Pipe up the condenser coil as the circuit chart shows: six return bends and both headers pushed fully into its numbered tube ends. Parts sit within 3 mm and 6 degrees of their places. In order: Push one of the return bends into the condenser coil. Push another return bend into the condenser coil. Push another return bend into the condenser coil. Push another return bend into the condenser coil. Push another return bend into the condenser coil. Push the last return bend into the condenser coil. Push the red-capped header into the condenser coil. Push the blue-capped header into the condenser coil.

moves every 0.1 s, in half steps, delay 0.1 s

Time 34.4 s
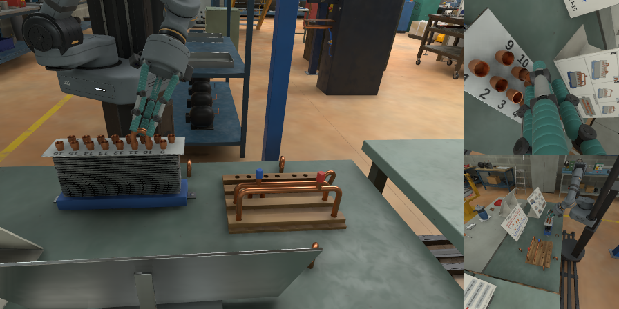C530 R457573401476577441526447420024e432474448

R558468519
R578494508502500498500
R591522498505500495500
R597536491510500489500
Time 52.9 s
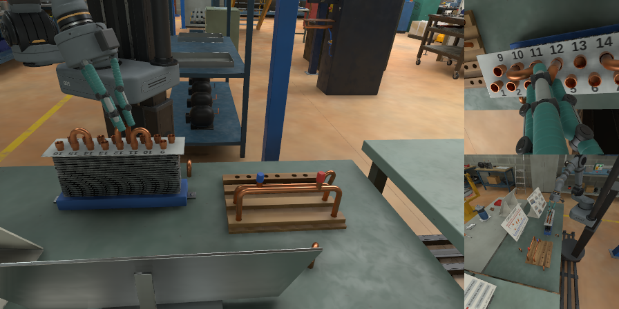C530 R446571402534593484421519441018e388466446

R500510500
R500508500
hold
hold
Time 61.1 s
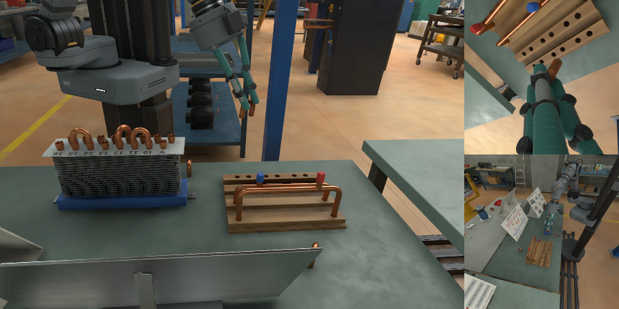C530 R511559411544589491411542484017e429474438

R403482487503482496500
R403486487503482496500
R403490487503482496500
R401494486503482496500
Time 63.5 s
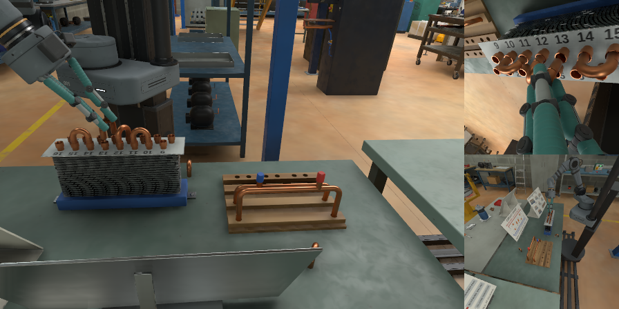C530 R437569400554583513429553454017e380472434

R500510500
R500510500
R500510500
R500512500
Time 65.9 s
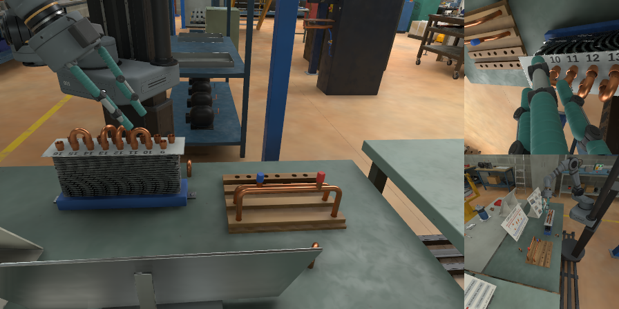C530 R453563391552585506428548450036e389472432

R599502463479502505500
R599502465479500505500
R601504465479500505500
R601508463477502504500
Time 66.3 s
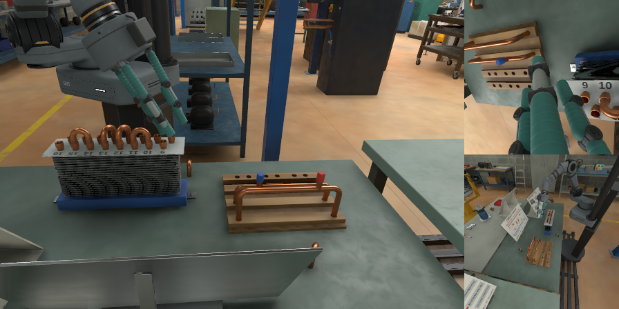C530 R475563384549587494426538444036e403475428

R599512463477502504500
R597518465479502505500
R595524464479502505500
R594530466477502504500
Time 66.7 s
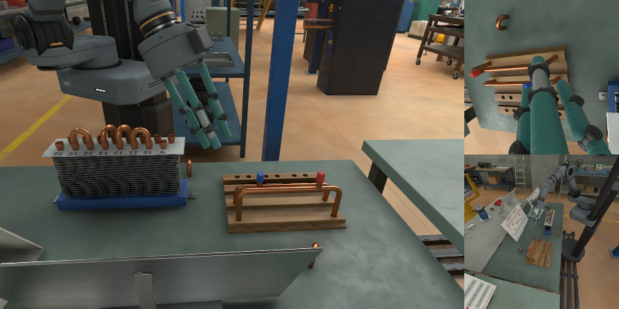C530 R500566376544587479424524440036e421479425

R592536468477502504500
R590542468477502504500
R586550467477500506500
R584556469479500507500
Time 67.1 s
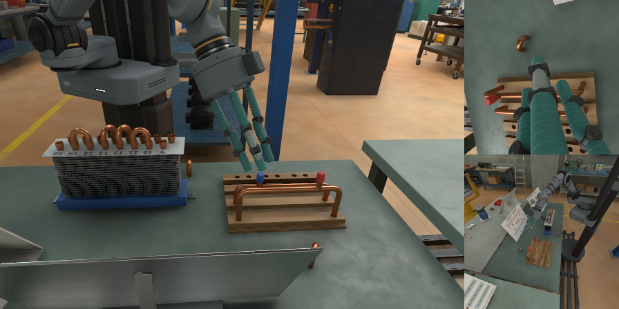C530 R517573370541585467423513438036e441487422

R580560470479502505500e580578496
R575564471479502503500
R569568472484500501500
R558570477488500502500
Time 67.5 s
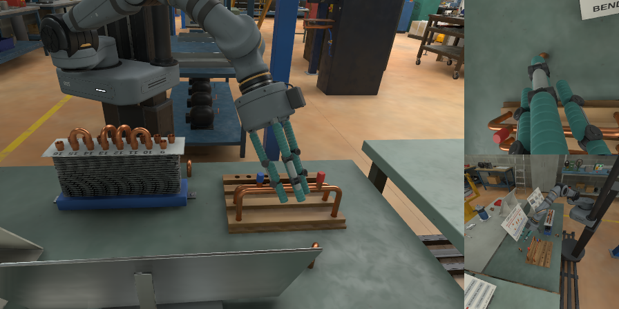C530 R537588363537581454422500437036e459503421

R545566483
R528554490494500499500
R511538492
R503520496
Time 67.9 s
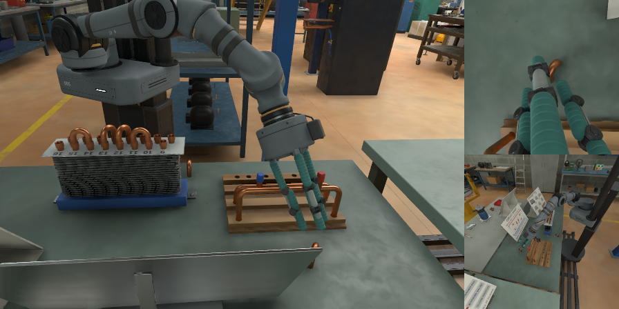C530 R546601360536579451422496437036e470518420

R498508498
hold
hold
R502518500
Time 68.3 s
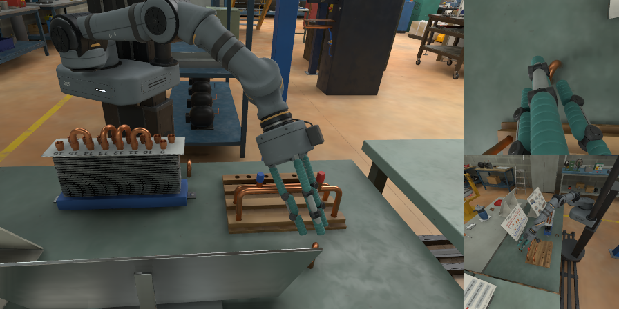C530 R546602360536579450422496437036e471520420

R502534498
R505538495
R508532489
R508524489
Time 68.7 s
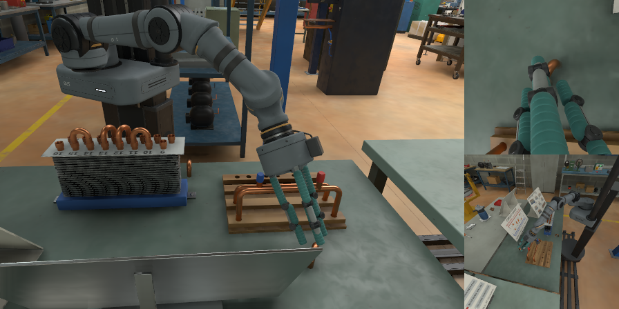C530 R547609359536579450422496437036e472525419

R507516491
R503508494
hold
hold
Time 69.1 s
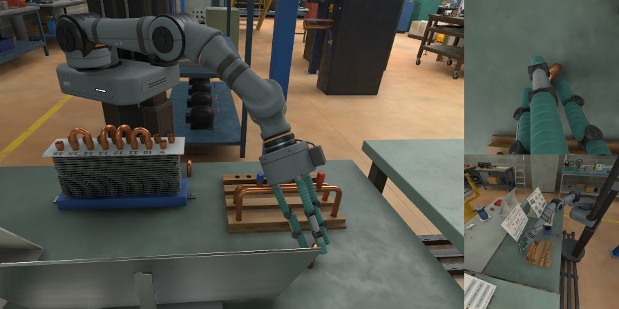C530 R548612357536579450422496437036e474529418

R500500500500500500477
hold
hold
hold
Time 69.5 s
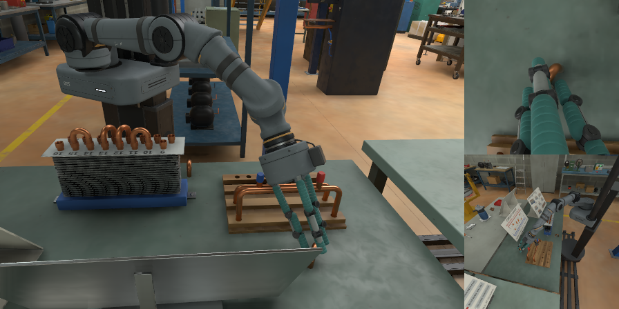C530 R548612357536579450422496437029e474529418

hold
hold
hold
hold
R498482500
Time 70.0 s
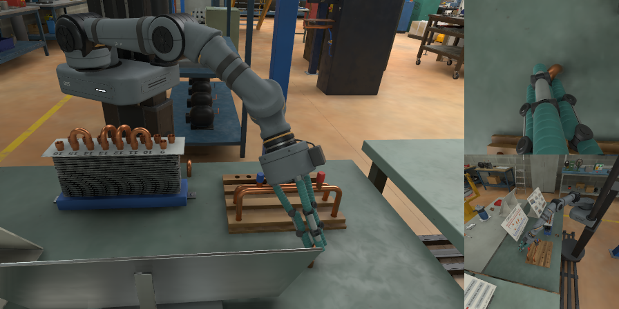C530 R548612357536579450422496437017e474529418

R494462501
R484440510500504502500
R473424518500508502500
R462416524502514500500
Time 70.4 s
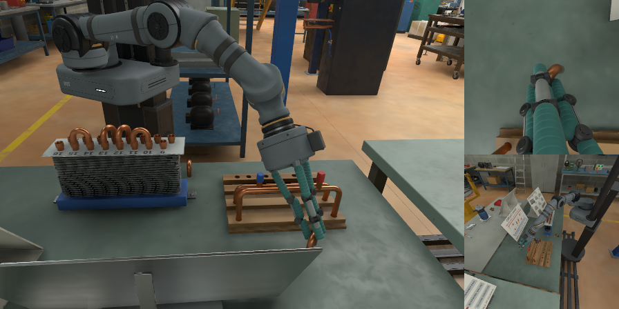C530 R546605358536579450422496438017e472522419

R451416527502520500500
R444418532502526502500
R440422535502530502500
R436428536502532502500
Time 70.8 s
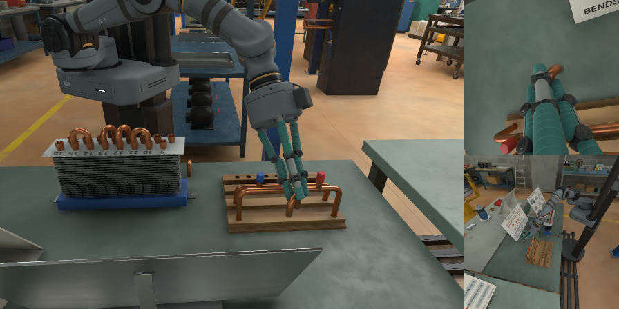C530 R536586364529579446414497449017e464507425

R431432538502532502500
R429438541502532502500
R424444545502532502500
R420452546502532502500
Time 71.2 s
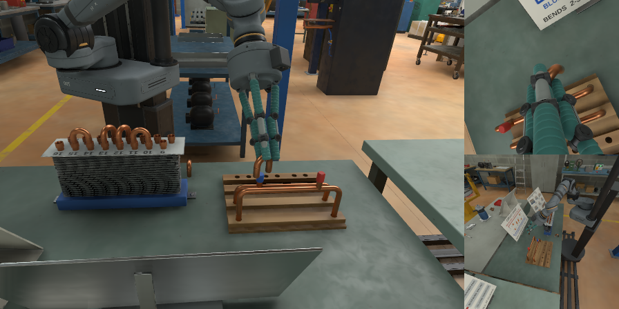C530 R519569373515579441404497473017e456494432

R415458549502532502500
R413468551501532504500
R413474553501532504500
R411482553502532502500
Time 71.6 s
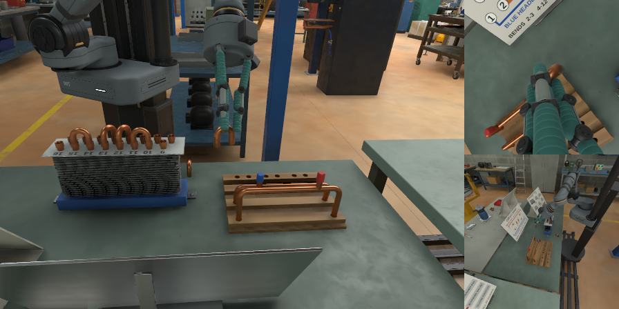C530 R501561384501580440400497495017e447485439

R409488552502532502500
R408492554502532502500
R408496556502532502500
R408502556502528502500
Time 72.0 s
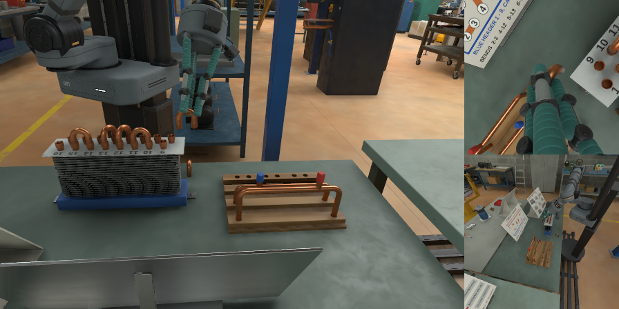C530 R483558394489580441401497515017e437478445

R411506553502524502500
R426520545502518502500
R444536536502512502500
R468542521502508502500
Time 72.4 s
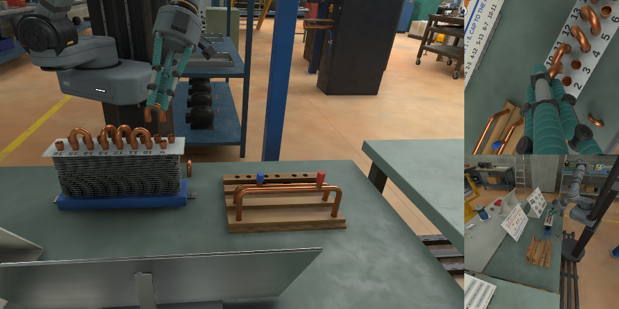C530 R463561406478580444405496532017e428475450

R487536508
R496520501
R500506500
hold
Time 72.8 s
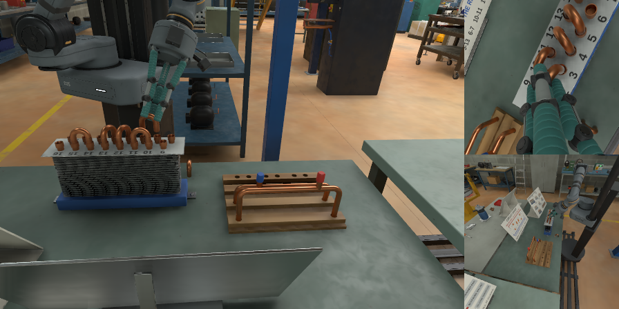C530 R461567407476580445406495534017e429476450

hold
R500502500
R498508500500498498500
R498510502
R498510502501498496500
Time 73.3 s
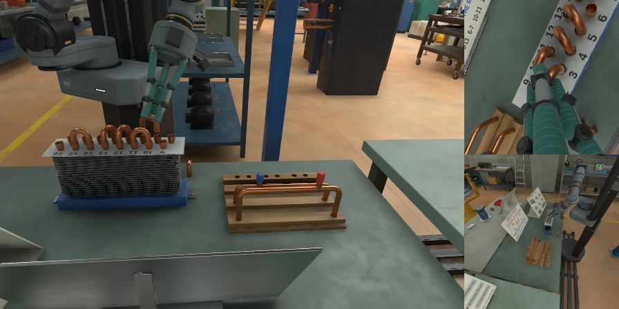C530 R460568407477581445406496534017e428476450

R500512500
R500512500
R500510500
R500512500
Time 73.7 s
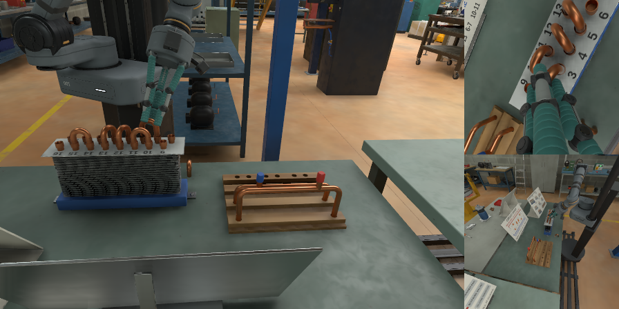C530 R460571407479581445406497533017e428477451

R498516500
R500500500500500500500
R496496499
R496498499
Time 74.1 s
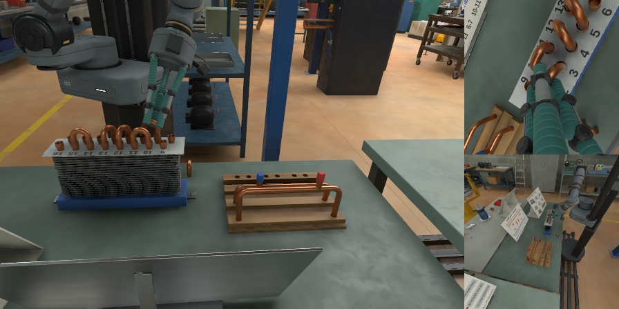C530 R461571408479581445405498532017e429477451

hold
hold
R498500500
hold
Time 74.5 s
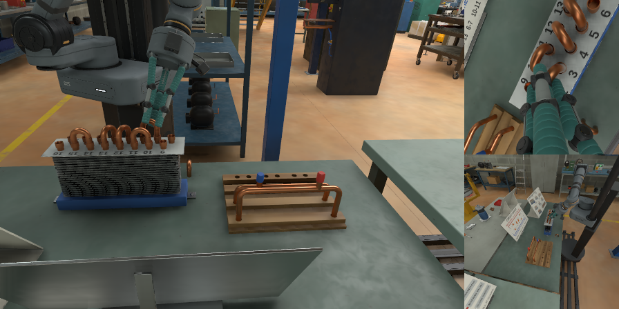C530 R461571407479581445405498532017e428477451

R496502499500502502500
R498506500
R498508500
R498512502502500500500
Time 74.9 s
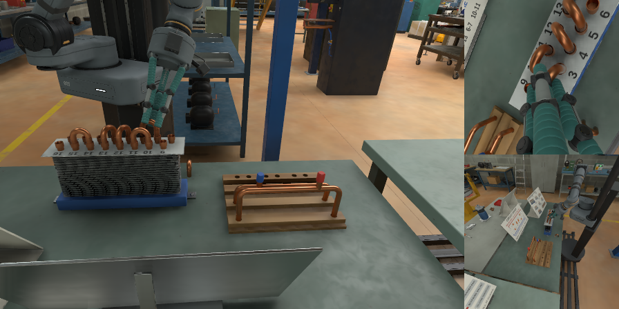C530 R460571407478580445406497533017e429477451

R498514502
R498516502
hold
R496512499
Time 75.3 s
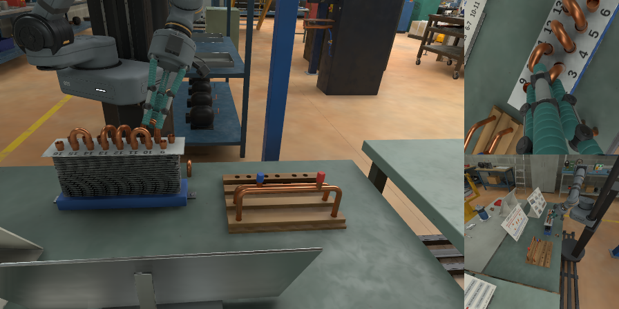C530 R461572408479580445405497533018e429478451

hold
hold
R500500500500500500500
hold
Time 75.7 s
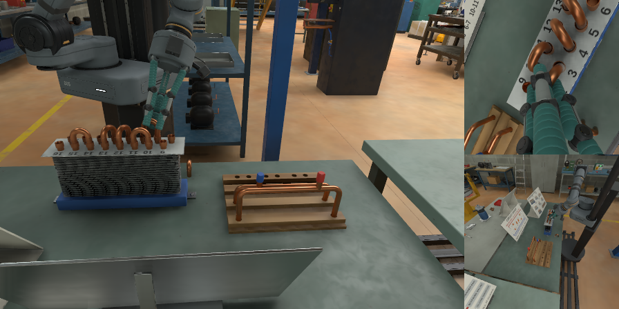C530 R461573408479581445405497532017e429478451

hold
hold
R500500500500500500510
R500500500500500500507
hold
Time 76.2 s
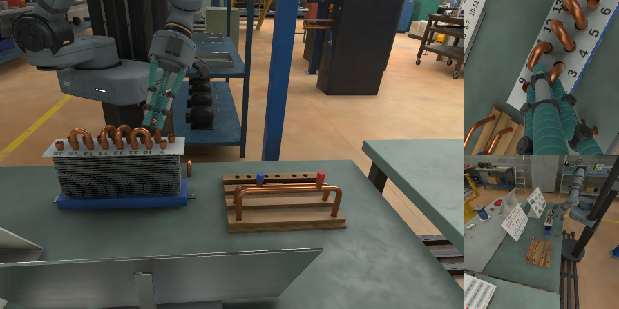C530 R461573408479581445405497533017e429478451

hold
hold
hold
R503490509
